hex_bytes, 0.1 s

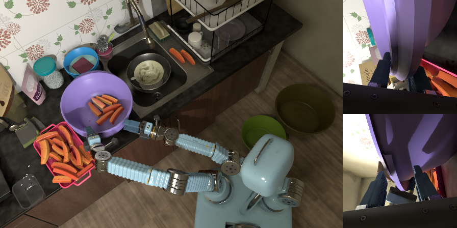R -288 1263 637, -95 -19 23, -19 98 4, 50. L -466 1254 597, -50 35 79, -12 88 -47, 33. Camera 1370, -5 88 48, 100 6 0

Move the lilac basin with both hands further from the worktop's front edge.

7628747F77C37AA7FE7867E87FB80E81D8177FDFF1
